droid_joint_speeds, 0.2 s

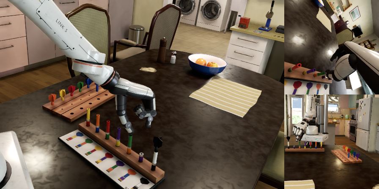R joints -12 -1 140 -101 24 87, 553 23 138, 14 -29 -95, 99 4 13, 26, tips 21 34 176, 21 100 178, 9 61 105, -14 58 93, -30 56 84. Torso joints 460. Camera 102 -638 659, 50 74 -45, 85 -51 11

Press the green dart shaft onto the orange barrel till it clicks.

[-0.03, 0.09, 0.07, -0.39, 0.05, 0.42, 0.81, 0.000, 0.000, 0.000, 0.000, 0.000, 0.000, 0.000, 0.000, 0.000, 0.001, -0.003, 0.005, 0.000, 0.000, 0.000, 0.000]
